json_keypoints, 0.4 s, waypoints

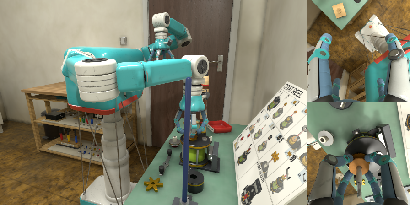R 486 -271 114, 0 -1 -100, 30 -95 1, 39, tips 0 -25 123, 25 0 123, 0 28 123, -27 0 123. L 275 84 307, 0 0 -100, 0 -100 0, 126, tips 0 73 123, 73 0 123, 0 -73 123, -73 0 123. Base. Camera 560 -841 372, -33 91 -27, 94 33 -2
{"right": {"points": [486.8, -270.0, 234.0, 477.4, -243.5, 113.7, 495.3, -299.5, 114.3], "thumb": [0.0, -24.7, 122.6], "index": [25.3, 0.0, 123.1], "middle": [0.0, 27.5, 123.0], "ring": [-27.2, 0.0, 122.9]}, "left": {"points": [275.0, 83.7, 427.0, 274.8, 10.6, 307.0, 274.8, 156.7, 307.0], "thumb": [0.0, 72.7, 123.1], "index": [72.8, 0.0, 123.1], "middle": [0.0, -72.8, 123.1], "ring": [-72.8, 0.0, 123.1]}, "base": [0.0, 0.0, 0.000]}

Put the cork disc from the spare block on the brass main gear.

{"right": {"points": [488.0, -270.3, 229.5, 477.7, -240.0, 109.3, 496.6, -302.9, 109.8], "thumb": [0.0, -28.9, 122.8], "index": [29.5, 0.0, 123.2], "middle": [0.0, 31.2, 123.2], "ring": [-31.8, 0.0, 123.1]}, "left": {"points": [274.9, 83.9, 427.0, 274.7, 10.9, 307.0, 274.8, 157.0, 307.0]}}
